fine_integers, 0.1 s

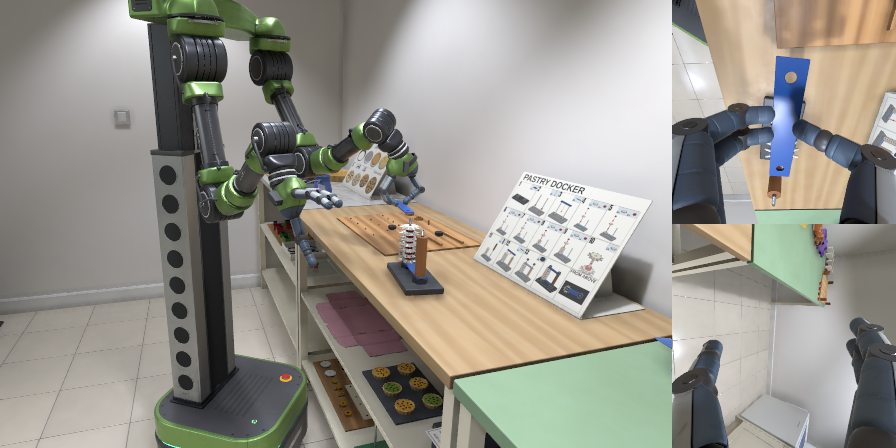R 533 -537 226, 73 -50 -45, 38 -25 89, 126, tips 0 -75 146, 12 74 147, -12 74 147. L 602 -43 178, -1 1 -100, 89 46 0, 16, tips 0 16 129, 12 -17 131, -12 -17 131. Base. Camera 823 -1360 482, -29 92 -26, 95 30 1
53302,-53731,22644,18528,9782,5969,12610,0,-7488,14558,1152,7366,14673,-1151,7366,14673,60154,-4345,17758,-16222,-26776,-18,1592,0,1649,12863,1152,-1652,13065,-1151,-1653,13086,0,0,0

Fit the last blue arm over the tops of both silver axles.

53303,-53728,22647,18524,9788,5972,12610,0,-7483,14560,1152,7360,14675,-1151,7360,14675,63507,-10788,19162,-16612,-26626,14,120,0,1220,12698,1152,-1330,12937,-1151,-1332,12957,-3,-1,1
